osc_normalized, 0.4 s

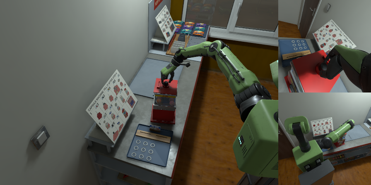R 383 -639 338, 0 0 -100, 90 44 0, 19, tips 14 25 124, 15 73 126, 7 44 70, -10 41 62. Base. Camera 447 434 1210, 9 -73 -67, -99 -10 -2

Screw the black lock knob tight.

[0.000, 0.000, 0.000, 0.000, 0.000, 0.000, 0.90, -0.088, 0.068, 0.000, 0.086, -0.059, 0.000, 0.000, 0.000, 0.000, 0.000, 0.000, 0.000, 0.000, 0.000, 0.000]
